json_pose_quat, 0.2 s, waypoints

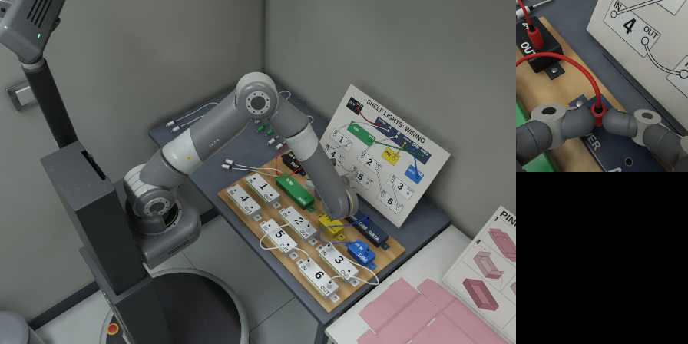R 611 -149 897, 49 61 -62, 77 -63 -1, 5, tips 0 -18 159, 30 94 177, 0 10 162, -30 93 177. Base. Camera -218 -824 2187, 40 51 -76, 78 -62 0
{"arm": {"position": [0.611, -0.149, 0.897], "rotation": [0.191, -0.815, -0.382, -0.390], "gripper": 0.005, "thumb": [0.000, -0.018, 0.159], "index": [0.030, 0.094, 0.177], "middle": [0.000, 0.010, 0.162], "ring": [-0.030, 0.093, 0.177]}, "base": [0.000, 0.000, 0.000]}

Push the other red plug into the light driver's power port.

{"arm": {"position": [0.611, -0.149, 0.892], "rotation": [0.190, -0.817, -0.379, -0.391], "gripper": 0.000, "thumb": [0.000, -0.009, 0.154], "index": [0.030, 0.093, 0.177], "middle": [0.000, -0.004, 0.153]}}
